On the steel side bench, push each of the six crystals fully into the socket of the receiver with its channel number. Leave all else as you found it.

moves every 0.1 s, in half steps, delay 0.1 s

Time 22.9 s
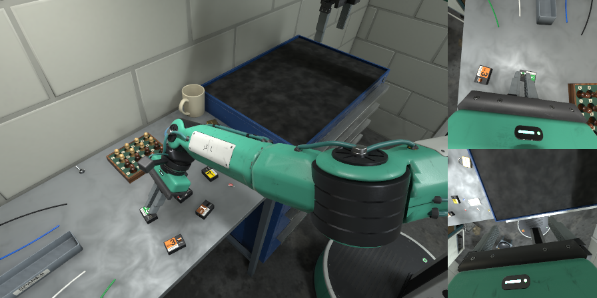C546 R576575437500600500570500571110e655546481 L460648342455583466440501580010e543563299

L503520505500492500500
L505510503
L504502499
hold
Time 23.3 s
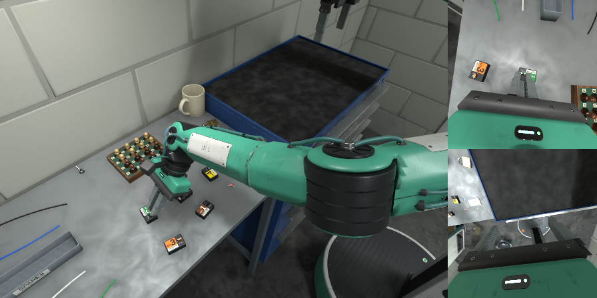C546 R575575438500600500570500571110e655546481 L460652343457583464436501577010e543565302

hold
hold
hold
hold
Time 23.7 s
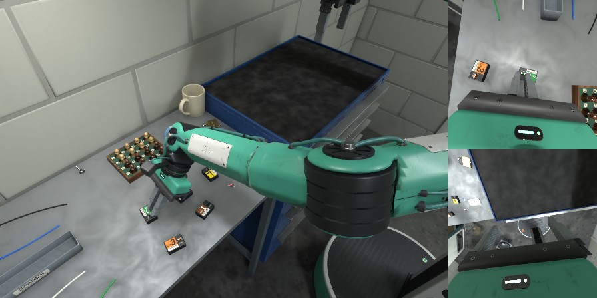C546 R575575437500600500570500571110e655546481 L460652343457583464436501577010e543565302

hold
L504496501
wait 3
L502498499499490498496
L502500499499482498500
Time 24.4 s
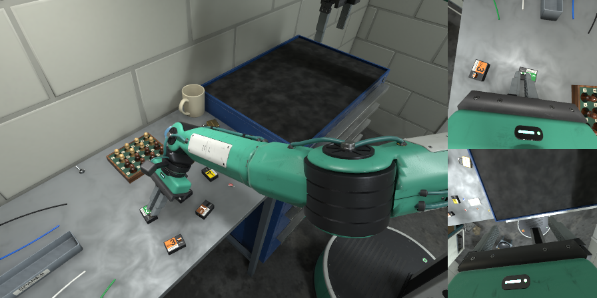C546 R576575437500600500570500571110e655546481 L461652343459583463434501575010e542565303

L502502501500488500496
L502504501
L503502497500502500500
L503500497500506500500
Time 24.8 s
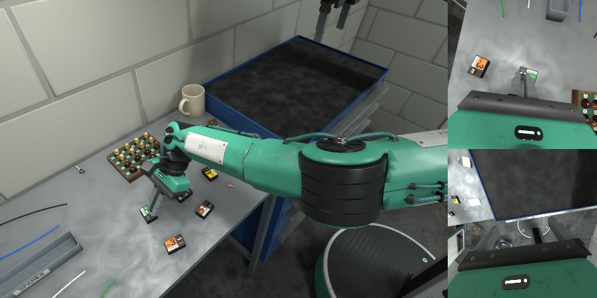C546 R575575438500600500570500571110e655546481 L460653344461583461430501572010e542566305

L504500499500512500500
L504502499500514500500
L504502499500514500500
L504502499500514500500
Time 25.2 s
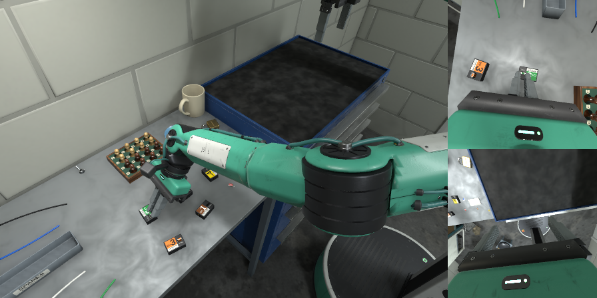C546 R576575437500600500570500571110e655546481 L461654343457583464438501578009e543566302

hold
hold
hold
L504500499509496487500
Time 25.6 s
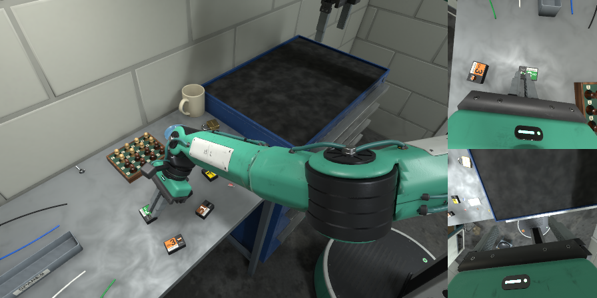C546 R576575437500600500570500571110e654546481 L461654343456583466441501580009e543566301

L504502499519490477500
L504502499524488471500
L506502500524490471500e496506516
L506504500524492471500
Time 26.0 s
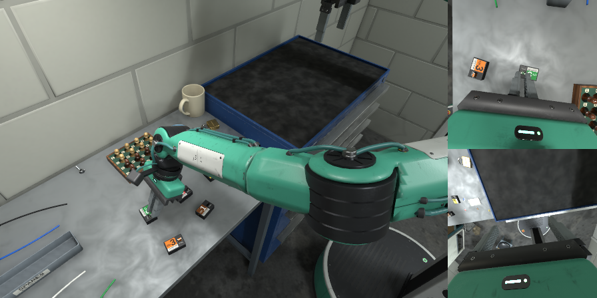C546 R576575437500600500570500571110e654546481 L461654343475594477435501576009e543567301

L507506502524494471500
L506508500520496474500
L506510500519498479500
L504512501518500481500
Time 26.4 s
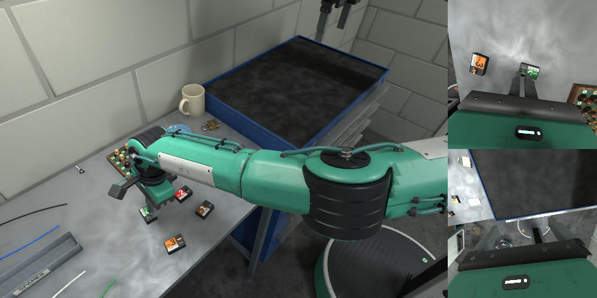C546 R576575437500600500570500571110e654546481 L461653344491599490433501574010e542569303

L504512501514500482500
L504510501509500487500
hold
hold
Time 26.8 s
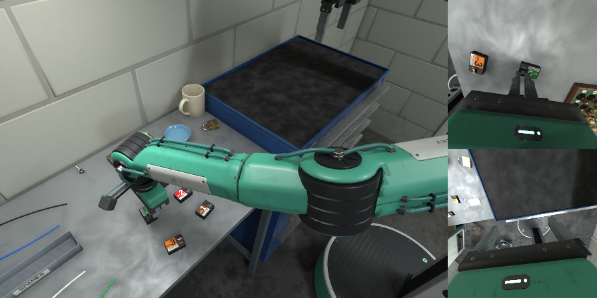C546 R576575437500600500570500571110e654546481 L461654344501600500432501574010e542572306

L506508498
hold
hold
L503508497499508498500
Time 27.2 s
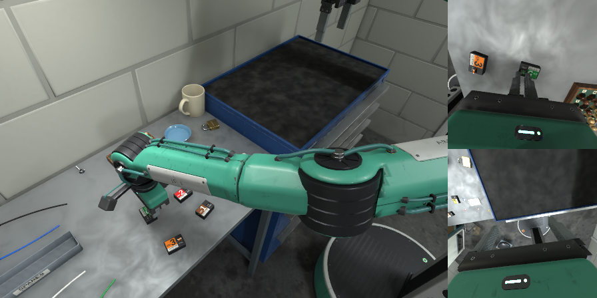C546 R576575437500600500570500571110e654546481 L461654344501600500432501574009e542572306

L505506495499514498500
L505506497498516501500
L505506497498516501500
L506504498500504500500
